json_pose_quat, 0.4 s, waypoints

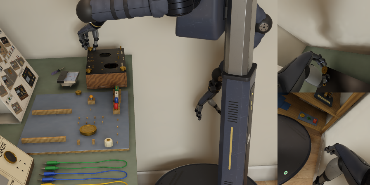R 70 -265 533, -33 -3 -94, 94 7 -33, 96, tips 15 -12 123, 21 106 124, 4 106 125, -13 107 122, -28 104 102. L 590 -40 913, 0 0 -100, -97 24 0, 29, tips 15 -25 124, 24 -69 125, 6 -70 125, -10 -42 58, -22 -41 53. Base. Camera -462 1712 1658, 38 -82 -44, -91 -41 -4
{"right": {"position": [0.070, -0.265, 0.533], "rotation": [0.115, -0.669, -0.724, 0.125], "gripper": 0.096, "thumb": [0.015, -0.012, 0.123], "index": [0.021, 0.106, 0.124], "middle": [0.004, 0.106, 0.125], "ring": [-0.013, 0.107, 0.122], "little": [-0.028, 0.104, 0.102]}, "left": {"position": [0.590, -0.040, 0.913], "rotation": [0.002, -0.617, 0.787, 0.000], "gripper": 0.029, "thumb": [0.015, -0.025, 0.124], "index": [0.024, -0.069, 0.125], "middle": [0.006, -0.070, 0.125], "ring": [-0.010, -0.042, 0.058], "little": [-0.022, -0.041, 0.053]}, "base": [0.000, 0.000, 0.000]}

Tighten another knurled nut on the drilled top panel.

{"right": {"position": [0.070, -0.264, 0.533]}, "left": {"position": [0.586, -0.038, 0.915], "gripper": 0.031, "thumb": [0.015, -0.024, 0.124], "index": [0.024, -0.070, 0.125], "middle": [0.006, -0.071, 0.125], "ring": [-0.010, -0.041, 0.064], "little": [-0.022, -0.041, 0.057]}}
